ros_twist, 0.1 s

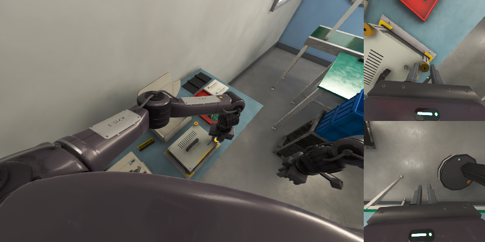R 308 -401 132, 0 1 -100, -87 49 1, 12. L 442 -127 82, 0 0 -100, -7 -100 0, 31. Base. Head 10 58. Camera 123 8 742, 52 9 -85, 17 -99 0

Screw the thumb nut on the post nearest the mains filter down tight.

right_twist: {linear: {x: 0.000, y: 0.000, z: 0.000}, angular: {x: 0.00, y: 0.00, z: 0.00}}
right_gripper: {position: 0.012}
left_twist: {linear: {x: 0.005, y: -0.001, z: 0.001}, angular: {x: 0.00, y: 0.02, z: 2.04}}
left_gripper: {position: 0.031}
cmd_vel: {linear: {x: 0.000, y: 0.000}, angular: {z: 0.00}}
head: {pan: 0.00, tilt: 0.00}
